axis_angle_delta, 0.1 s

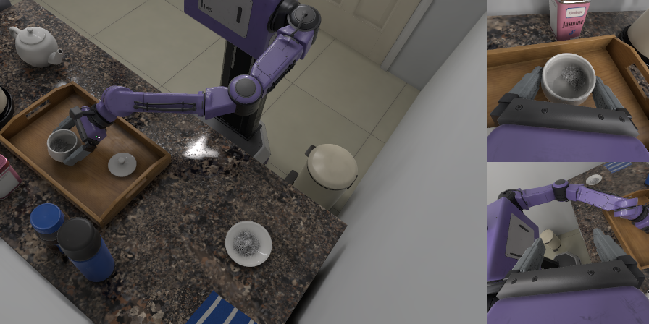R 353 -156 348, 2 84 -54, 98 -11 -14, 94. L 739 -65 46, 74 -34 -57, -42 -91 0, 94. Camera 982 572 1029, -47 -20 -86, -59 79 14

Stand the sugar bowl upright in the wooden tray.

right position: 0.0 0.0 0.0
left position: -2.0 1.0 3.2; rotation: 0.71 0.42 0.57 0.1
